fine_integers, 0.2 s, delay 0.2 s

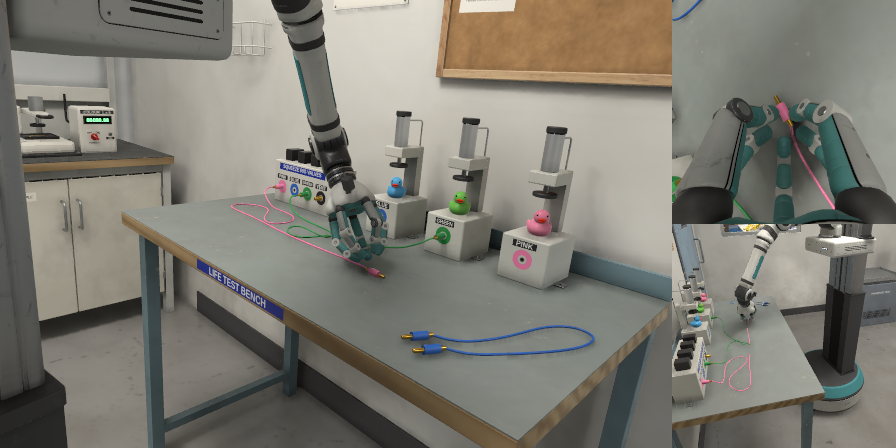R 611 -3 44, -16 -58 -80, 20 77 -60, 30, tips 0 -23 147, 22 -7 147, 13 19 146, -14 19 147, -22 -7 146. Base. Camera -188 -505 358, 78 57 -27, 60 -80 7
61135,-319,4442,-3740,-28775,9611,2995,0,-2282,14651,2159,-704,14694,1330,1874,14641,-1368,1863,14650,-2153,-684,14639,0,0,0

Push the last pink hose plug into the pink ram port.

60601,-2073,2616,-3736,-28783,9619,2914,0,-2186,14652,2062,-659,14692,1280,1830,14640,-1308,1806,14646,-2160,-695,14636,2,15,0
